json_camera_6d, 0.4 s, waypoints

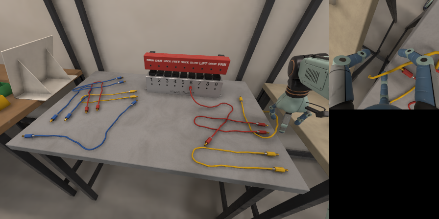R 508 56 569, 26 76 60, -95 8 31, 72, tips 0 -44 147, 39 22 147, -38 22 146. Base. Camera 1318, 0 -75 -66
{"arm": {"position": [0.508, 0.056, 0.569], "rotation": [-0.184, 0.649, -0.738, -0.948, 0.081, 0.308], "gripper": 0.072, "thumb": [0.000, -0.044, 0.147], "index": [0.039, 0.022, 0.147], "middle": [-0.038, 0.022, 0.146]}, "base": [0.000, 0.000, 0.000]}

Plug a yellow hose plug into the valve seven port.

{"arm": {"position": [0.514, 0.061, 0.569], "rotation": [-0.184, 0.652, -0.735, -0.948, 0.080, 0.308], "gripper": 0.072, "thumb": [0.000, -0.044, 0.147], "index": [0.039, 0.022, 0.147], "middle": [-0.038, 0.022, 0.146]}, "base": [0.000, 0.000, 0.000]}
